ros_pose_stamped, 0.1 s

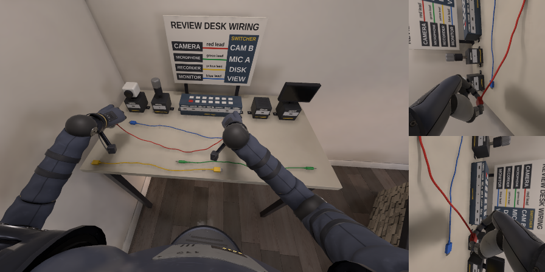R 545 -89 956, 42 -57 -71, 80 60 0, 7, tips 15 31 124, 17 61 126, 7 45 62, -10 43 56, -22 41 51. L 526 451 955, 38 60 -70, -84 54 1, 5, tips 15 -33 124, 16 -62 125, 7 -45 63, -10 -43 56, -22 -42 51. Camera 124 9 1428, 61 7 -79, 11 -99 0
right_pose: {position: {x: 0.5453, y: -0.0889, z: 0.9559}, orientation: {x: 0.413, y: 0.826, z: -0.173, w: 0.342}}
right_gripper: {position: 0.0067}
right_thumb: {thumb_x: 0.0148, thumb_y: 0.0313, thumb_z: 0.1243}
right_index: {index_x: 0.0167, index_y: 0.0607, index_z: 0.1260}
right_middle: {middle_x: 0.0065, middle_y: 0.0451, middle_z: 0.0623}
right_ring: {ring_x: -0.0101, ring_y: 0.0432, ring_z: 0.0558}
right_little: {little_x: -0.0218, little_y: 0.0415, little_z: 0.0509}
left_pose: {position: {x: 0.5260, y: 0.4515, z: 0.9551}, orientation: {x: -0.439, y: 0.811, z: 0.190, w: 0.335}}
left_gripper: {position: 0.0053}
left_thumb: {thumb_x: 0.0146, thumb_y: -0.0331, thumb_z: 0.1237}
left_index: {index_x: 0.0160, index_y: -0.0621, index_z: 0.1250}
left_middle: {middle_x: 0.0066, middle_y: -0.0446, middle_z: 0.0629}
left_ring: {ring_x: -0.0098, ring_y: -0.0432, ring_z: 0.0557}
left_little: {little_x: -0.0221, little_y: -0.0419, little_z: 0.0508}

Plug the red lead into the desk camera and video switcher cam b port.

right_pose: {position: {x: 0.5579, y: -0.0539, z: 0.9519}, orientation: {x: 0.346, y: 0.858, z: -0.141, w: 0.352}}
right_gripper: {position: 0.0000}
right_thumb: {thumb_x: 0.0173, thumb_y: 0.0512, thumb_z: 0.1178}
right_index: {index_x: 0.0191, index_y: 0.0397, index_z: 0.1180}
right_middle: {middle_x: 0.0065, middle_y: 0.0451, middle_z: 0.0627}
right_ring: {ring_x: -0.0104, ring_y: 0.0427, ring_z: 0.0560}
right_little: {little_x: -0.0212, little_y: 0.0407, little_z: 0.0516}
left_pose: {position: {x: 0.5388, y: 0.4582, z: 0.9527}, orientation: {x: -0.377, y: 0.843, z: 0.160, w: 0.348}}
left_gripper: {position: 0.0000}
left_thumb: {thumb_x: 0.0168, thumb_y: -0.0568, thumb_z: 0.1148}
left_index: {index_x: 0.0193, index_y: -0.0391, index_z: 0.1159}
left_middle: {middle_x: 0.0065, middle_y: -0.0442, middle_z: 0.0629}
left_ring: {ring_x: -0.0099, ring_y: -0.0428, ring_z: 0.0558}
left_little: {little_x: -0.0215, little_y: -0.0411, little_z: 0.0515}
